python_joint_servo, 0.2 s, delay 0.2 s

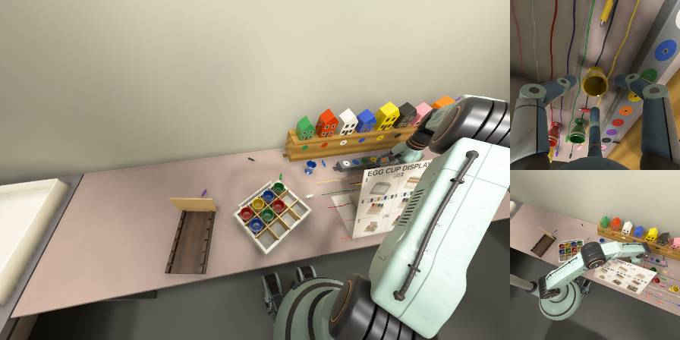R joints 49 46 72 8 57 -38, 381 -470 82, -1 0 -100, 97 -26 -1, 66, tips 0 -40 147, 36 21 147, -36 20 146. Torso joints 246. Base. Camera 47 196 685, 59 -11 -80, -18 -98 0
arm.servo_j([0.861, 0.796, 1.250, 0.135, 0.999, -0.666])
arm.gripper.move(0.066)
arm.move_thumb(0.000, -0.040, 0.147)
arm.move_index(0.036, 0.021, 0.147)
arm.move_middle(-0.036, 0.020, 0.146)
torso.move(0.246)
base.move(0.000, 0.000, 0.000)

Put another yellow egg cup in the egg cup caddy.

arm.servo_j([0.857, 0.823, 1.259, 0.138, 0.961, -0.667])
arm.gripper.move(0.050)
arm.move_thumb(0.000, -0.030, 0.147)
arm.move_index(0.028, 0.017, 0.147)
arm.move_middle(-0.030, 0.017, 0.147)
